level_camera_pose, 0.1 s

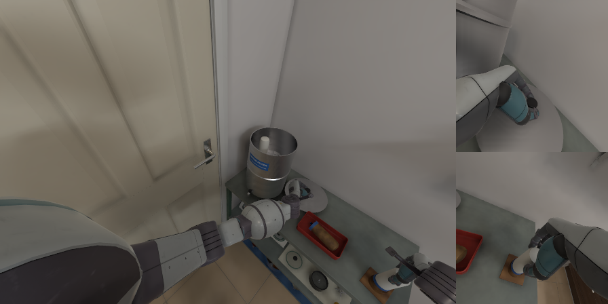R 598 710 149, 0 100 1, 90 -1 44, 41, tips 22 25 153, 31 86 154, 5 87 154. L 457 814 571, 82 54 20, 23 0 -97, 11, tips 21 -36 153, 23 -80 154, 9 -56 78. Base. Camera 857, 0 67 74, 100 0 0
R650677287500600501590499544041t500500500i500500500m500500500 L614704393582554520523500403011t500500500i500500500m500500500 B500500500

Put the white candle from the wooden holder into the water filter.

R648665289500600501588500547026t501523495i499484496m500492498 L614704393582554520523500403000t502472491i505528490
